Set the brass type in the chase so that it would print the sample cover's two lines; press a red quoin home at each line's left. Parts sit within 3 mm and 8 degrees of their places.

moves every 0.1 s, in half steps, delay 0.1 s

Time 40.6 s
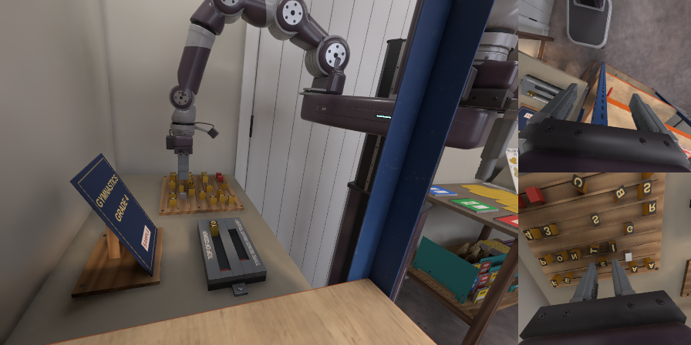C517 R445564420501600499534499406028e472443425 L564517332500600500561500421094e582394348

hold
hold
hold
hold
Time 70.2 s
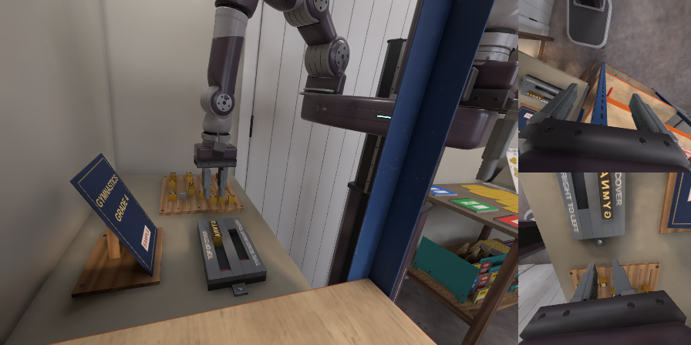C517 R473563391500600499409500458028e488438401 L565517331500600500561500421094e582394348

R470500619503492501500
R474502604501492502500
R481506578500494500500
R486508551500496500500
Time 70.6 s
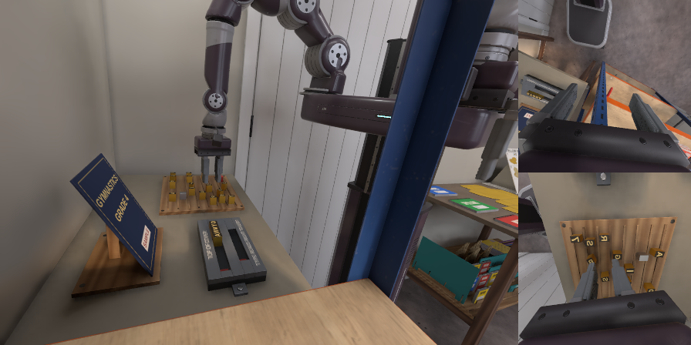C517 R467564417500600500412500452028e478437420 L564517331500600500561500421094e582394348

R492508524
R497506507
hold
hold
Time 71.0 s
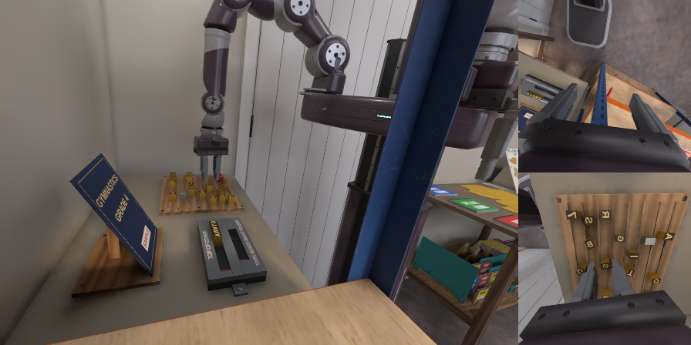C517 R465565424500600500413500451028e476439426 L564517331500600500561500421094e582394348

hold
hold
hold
hold
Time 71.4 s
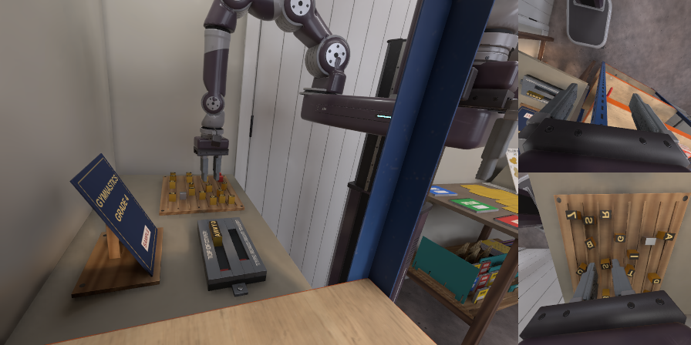C517 R465566424500600500413500451028e476439426 L564517331500600500561500421094e582394348

R502498499
hold
hold
R503508501
R503518501
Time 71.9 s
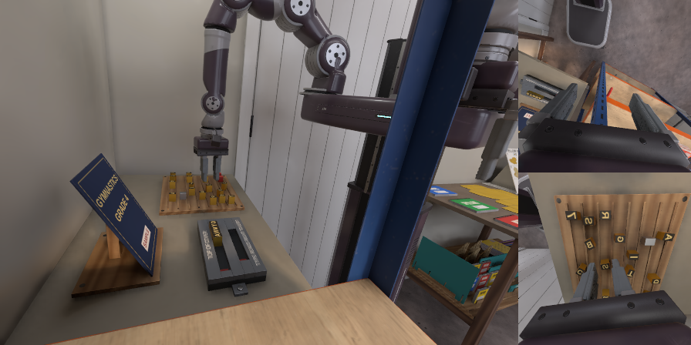C517 R465566424500600500413500451028e476439426 L564517331500600500561500421094e582394348

R502522499
R503522501
R503518501
R501512502
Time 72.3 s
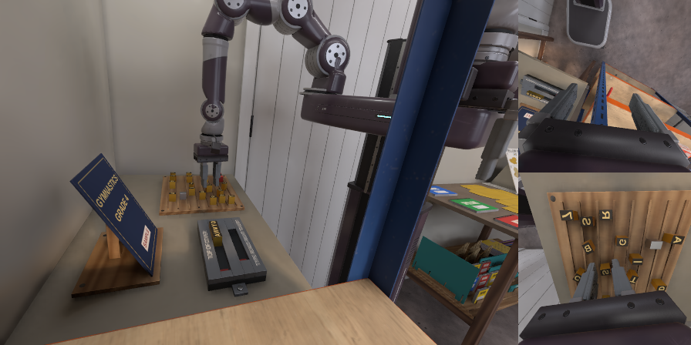C517 R465571424500600500413500451028e475444426 L564517331500600500561500421094e582394348

R503506501
hold
hold
R501500502500500500482
hold
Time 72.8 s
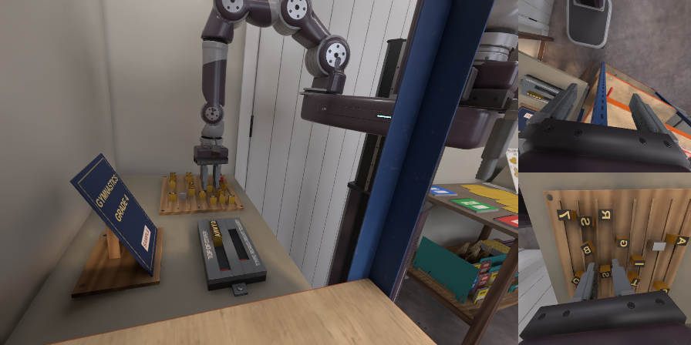C517 R465572424500600500413500451028e474446425 L564517331500600500561500421094e582394348

hold
hold
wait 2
R502486499
R502472499
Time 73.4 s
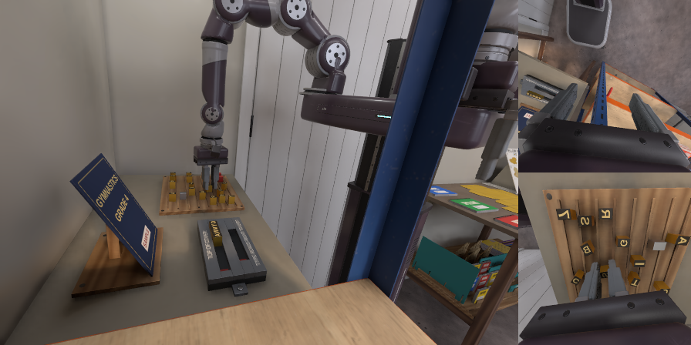C517 R465573424500600500413500451017e474446426 L564517331500600500561500421094e582394348

R502462499
R505458497
R510466479
R514478457501502497500
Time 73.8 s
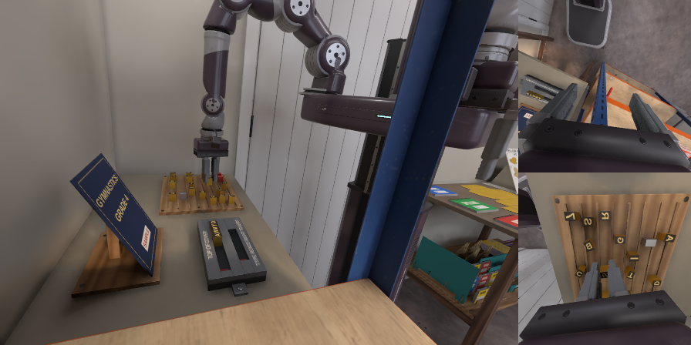C517 R465565423500600500413500451017e476439426 L564517331500600500561500421094e582394348

R523490427502506496500
R529496401502508496500
R534498386502508496500
R537498380501506494500
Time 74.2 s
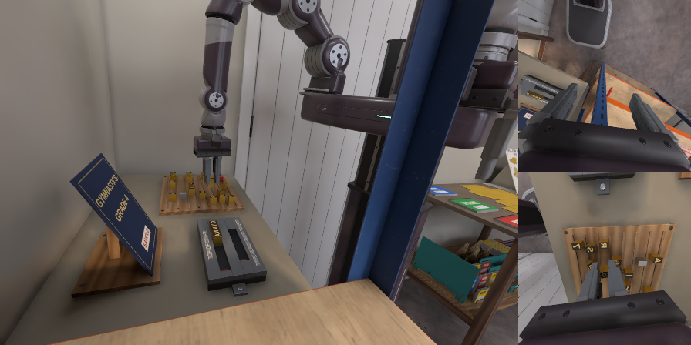C517 R469563408502600501411503454017e481437412 L564517331500600500561500421094e582394348

R538498378501508494500
R535498377499508496500
R537498376500508493500
R537498376500508493500
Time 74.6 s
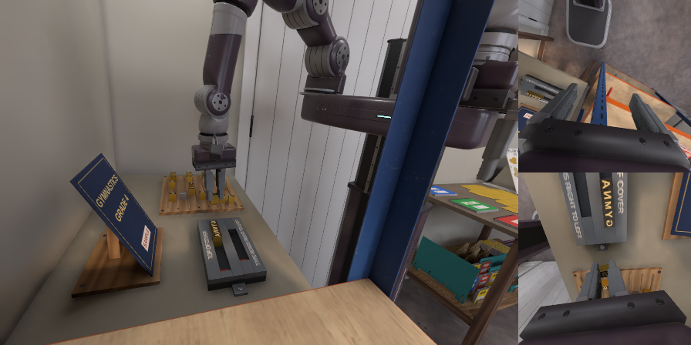C517 R477563381506600504409507459017e491440394 L565517331500600500561500421094e582394348

R535500384499508496500
R531502397499508496500
R522506422499506496500
R516510448
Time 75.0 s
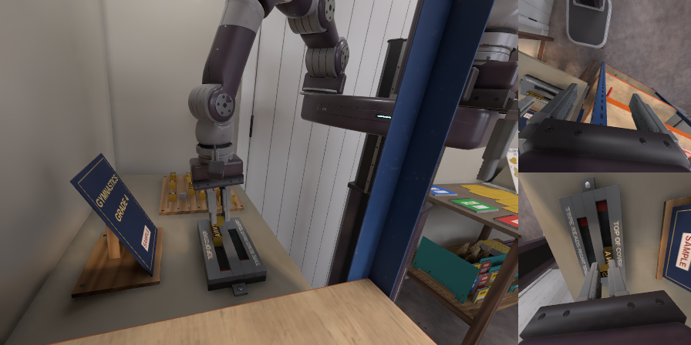C517 R484563356510599505407511465017e500446381 L565517331500600500561500421094e583394348

R508510476497502499500
R502508492
R500504500
hold
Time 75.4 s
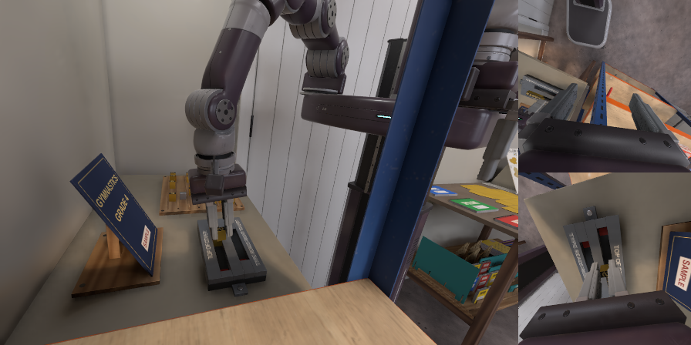C517 R486565349511599504407512466017e502450378 L565517331500600500561500421094e583394348

hold
hold
hold
R499498503
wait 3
R502500503
R501506504
